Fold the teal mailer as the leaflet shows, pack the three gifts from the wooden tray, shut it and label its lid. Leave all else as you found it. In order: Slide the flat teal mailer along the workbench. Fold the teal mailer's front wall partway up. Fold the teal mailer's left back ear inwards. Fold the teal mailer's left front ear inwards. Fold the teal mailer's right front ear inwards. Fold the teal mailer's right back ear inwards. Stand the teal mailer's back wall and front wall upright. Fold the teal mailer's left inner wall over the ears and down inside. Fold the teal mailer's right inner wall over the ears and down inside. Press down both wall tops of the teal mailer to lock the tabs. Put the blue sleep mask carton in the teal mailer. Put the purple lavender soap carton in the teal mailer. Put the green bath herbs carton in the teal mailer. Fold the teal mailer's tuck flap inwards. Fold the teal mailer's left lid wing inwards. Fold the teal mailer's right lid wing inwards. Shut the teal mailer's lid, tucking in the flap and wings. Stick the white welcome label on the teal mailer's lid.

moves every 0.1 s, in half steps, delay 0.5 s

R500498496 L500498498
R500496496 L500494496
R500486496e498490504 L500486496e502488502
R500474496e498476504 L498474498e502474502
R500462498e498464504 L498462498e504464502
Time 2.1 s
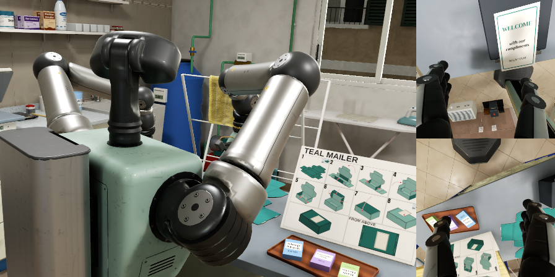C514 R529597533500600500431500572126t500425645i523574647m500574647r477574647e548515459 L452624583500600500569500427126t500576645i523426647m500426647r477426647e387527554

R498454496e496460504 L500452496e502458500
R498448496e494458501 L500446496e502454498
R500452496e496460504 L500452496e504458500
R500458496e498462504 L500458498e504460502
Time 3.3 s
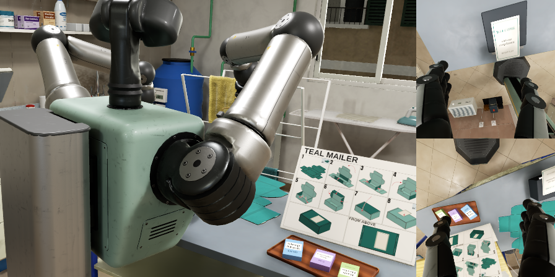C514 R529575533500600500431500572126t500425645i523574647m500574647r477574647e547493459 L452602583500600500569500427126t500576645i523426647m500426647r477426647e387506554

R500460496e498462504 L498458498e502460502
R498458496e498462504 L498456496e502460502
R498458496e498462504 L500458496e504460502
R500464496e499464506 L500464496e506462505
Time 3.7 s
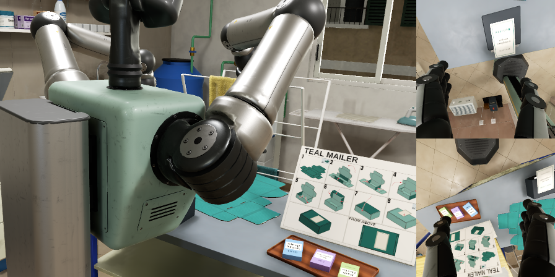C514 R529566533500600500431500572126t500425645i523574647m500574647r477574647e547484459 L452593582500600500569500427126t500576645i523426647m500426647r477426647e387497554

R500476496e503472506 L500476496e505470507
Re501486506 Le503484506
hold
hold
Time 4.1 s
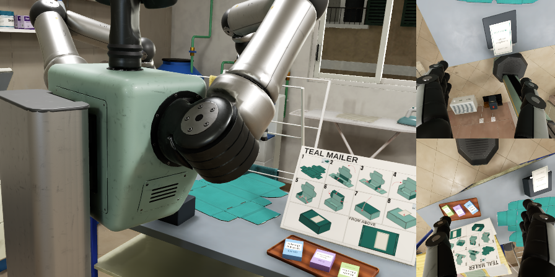C514 R529557533500600500431500572126t500425645i523574647m500574647r477574647e547476459 L452584583500600500569500427126t500576645i523426647m500426647r477426647e387488554

hold
hold
R500496496 L498496496
B499502500
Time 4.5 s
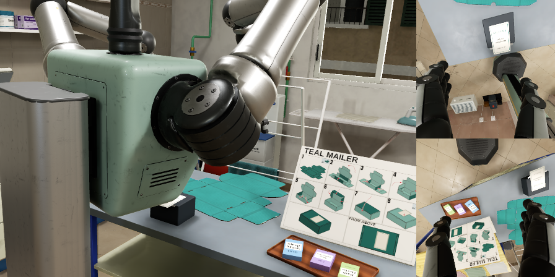C514 R529555533500600500431500572126t500425645i523574647m500574647r477574647e548472459 L452582583500600500569500427126t500576645i523426647m500426647r477426647e388484555

B498507499
B496514498
L496498500 B494520497
B492525497
B490529497
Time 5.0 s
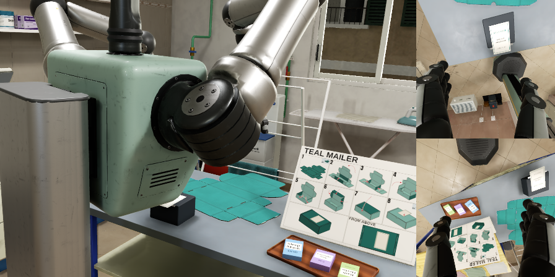C514 R529554533500600500431500572126t500425645i523574647m500574647r477574647e547471459 L452581582500600500569500427126t500576645i523426647m500426647r477426647e387484554

B489535496
B488539495
B487544494
B485548494
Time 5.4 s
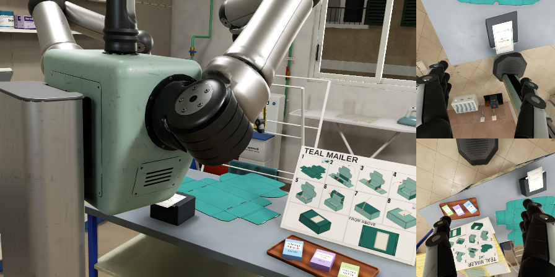C514 R524554536500600500431500573126t500425645i523574647m500574647r477574647e540471463 L447581586500600500568500427126t500576645i523426647m500426647r477426647e381484559

B484551494
B483554494
B482557493
B482559493
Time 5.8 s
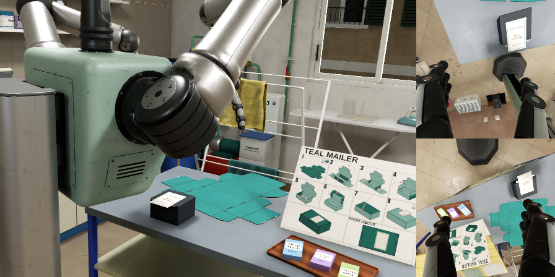C514 R511554543500600500432500574126t500425645i523574647m500574647r477574647e525471470 L434581594500600500567500426126t500576645i523426647m500426647r477426647e367484569

B482560492
B481561492
B481562492
B481563493
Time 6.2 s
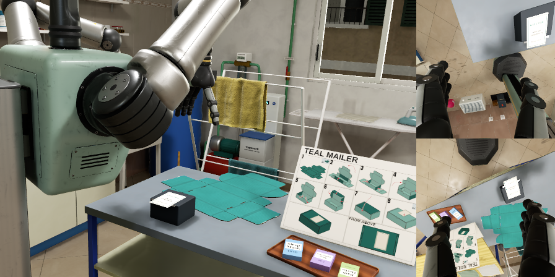C514 R492554554500600500434500575126t500425645i523574647m500574647r477574647e504471481 L416581606500600500566500425126t500576645i523426647m500426647r477426647e348484582

B481562493
B481560493
B482558492
B482556493
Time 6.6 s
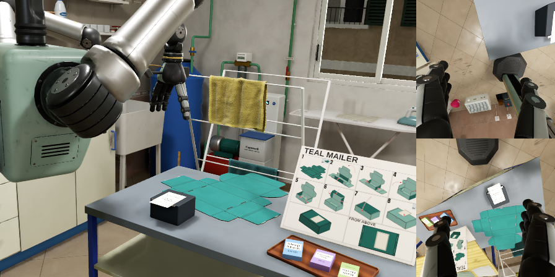C514 R471554567500600500435500576126t500425645i523574647m500574647r477574647e481471493 L396581621500600500564500423126t500576645i523426647m500426647r477426647e328484599

B483554493
B484550494
B486547494
B487543495
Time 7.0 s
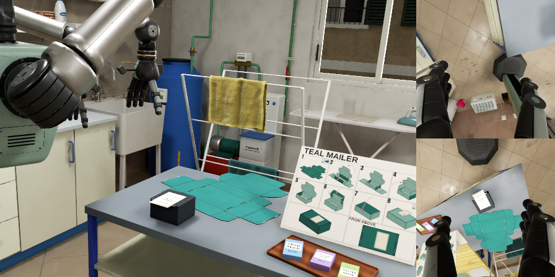C514 R448554581500600500437500578126t500425645i523574647m500574647r477574647e458471506 L375581636501600500562500422126t500576645i523426647m500426647r477426647e307484615

B488539495
B489534496
B491528496
B493523497
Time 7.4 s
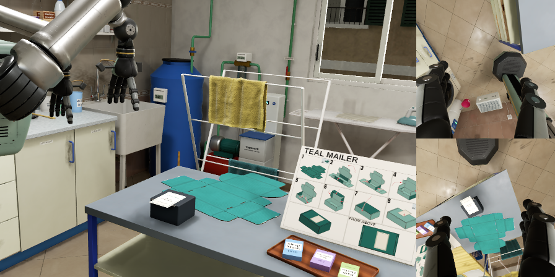C514 R431554592500600500439500579126t500425645i523574647m500574647r477574647e439471517 L359581649500600500561500421126t500576645i523426647m500426647r477426647e290484630

B494518498
B496513499
B498507499
B500504499
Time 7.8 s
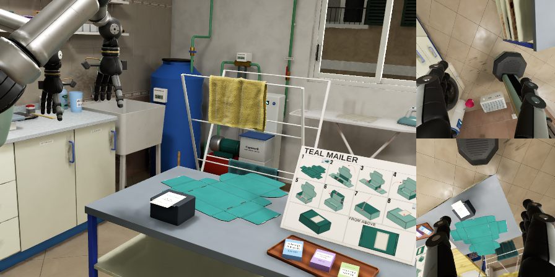C514 R418554601500600500440500580126t500425645i523574647m500574647r477574647e426471525 L346581659501600500560500420126t500576645i523426647m500426647r477426647e279484639

B501506499
B502514498
B503523497
B505531495
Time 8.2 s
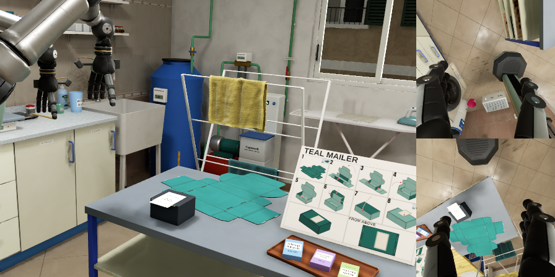C514 R412554605500600500440500580126t500425645i523574647m500574647r477574647e421471529 L341581663500600500559500419126t500576645i523426647m500426647r477426647e274484643

B506538494
B507544494
B507549493
B508552492
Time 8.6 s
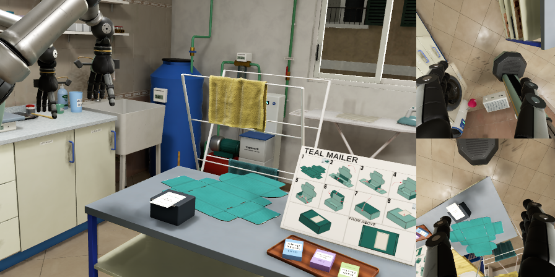C514 R412554607499600501441499581126t500425645i523574647m500574647r477574647e418472533 L341581666500600501559501419126t500576645i523426647m500426647r477426647e272484649

B509555491
B509558492
B509558492
B509558491
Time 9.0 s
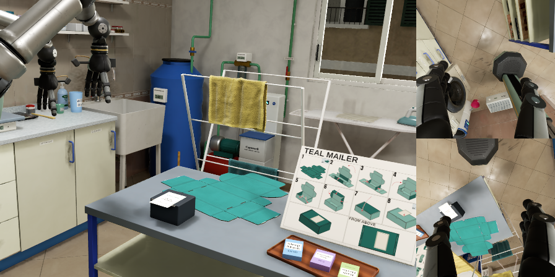C514 R404554622500600500442500582126t500425645i523574647m500574647r477574647e410472548 L335581682500600500557500418126t500576645i523426647m500426647r477426647e266484666

B509557491
B508554492
B508550493
B507545494
